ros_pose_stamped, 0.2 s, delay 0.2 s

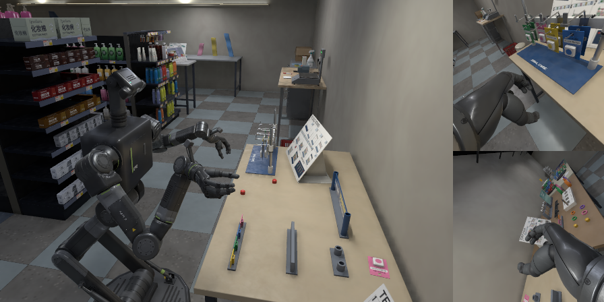R 523 -242 350, 100 -3 5, -3 -100 -3, 54, tips 15 12 124, 24 81 125, 7 81 125, -10 40 66, -21 40 60. L 343 526 93, 35 -6 -93, -31 -95 -6, 54, tips 15 -12 125, 24 -81 126, 7 -81 125, -10 -40 66, -21 -39 60. Base. Camera 666 -1083 827, -18 90 -40, 98 20 1
right_pose: {position: {x: 0.5228, y: -0.2421, z: 0.3497}, orientation: {x: 0.690, y: -0.020, z: 0.723, w: 0.003}}
right_gripper: {position: 0.0536}
right_thumb: {thumb_x: 0.0152, thumb_y: 0.0122, thumb_z: 0.1244}
right_index: {index_x: 0.0236, index_y: 0.0808, index_z: 0.1255}
right_middle: {middle_x: 0.0065, middle_y: 0.0808, middle_z: 0.1252}
right_ring: {ring_x: -0.0100, ring_y: 0.0403, ring_z: 0.0661}
right_little: {little_x: -0.0211, little_y: 0.0395, little_z: 0.0595}
left_pose: {position: {x: 0.3430, y: 0.5262, z: 0.0928}, orientation: {x: -0.971, y: 0.158, z: -0.181, w: 0.001}}
left_gripper: {position: 0.0536}
left_thumb: {thumb_x: 0.0149, thumb_y: -0.0122, thumb_z: 0.1245}
left_index: {index_x: 0.0241, index_y: -0.0805, index_z: 0.1256}
left_middle: {middle_x: 0.0066, middle_y: -0.0811, middle_z: 0.1252}
left_ring: {ring_x: -0.0096, ring_y: -0.0401, ring_z: 0.0661}
left_little: {little_x: -0.0213, little_y: -0.0391, little_z: 0.0597}
base: {forward: 0.0000, left: 0.0000, turn_left: 0.000}

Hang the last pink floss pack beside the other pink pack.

right_pose: {position: {x: 0.5226, y: -0.2429, z: 0.3496}, orientation: {x: 0.691, y: -0.020, z: 0.723, w: 0.003}}
right_gripper: {position: 0.0541}
right_thumb: {thumb_x: 0.0153, thumb_y: 0.0123, thumb_z: 0.1244}
right_index: {index_x: 0.0236, index_y: 0.0810, index_z: 0.1255}
right_middle: {middle_x: 0.0065, middle_y: 0.0809, middle_z: 0.1252}
right_little: {little_x: -0.0208, little_y: 0.0395, little_z: 0.0597}
left_pose: {position: {x: 0.3428, y: 0.5255, z: 0.0932}, orientation: {x: -0.971, y: 0.158, z: -0.181, w: 0.001}}
left_gripper: {position: 0.0533}
left_thumb: {thumb_x: 0.0154, thumb_y: -0.0117, thumb_z: 0.1245}
left_index: {index_x: 0.0241, index_y: -0.0807, index_z: 0.1256}
left_middle: {middle_x: 0.0066, middle_y: -0.0812, middle_z: 0.1258}
left_little: {little_x: -0.0211, little_y: -0.0391, little_z: 0.0595}
base: {forward: 0.0011, left: 0.0051, turn_left: -0.025}
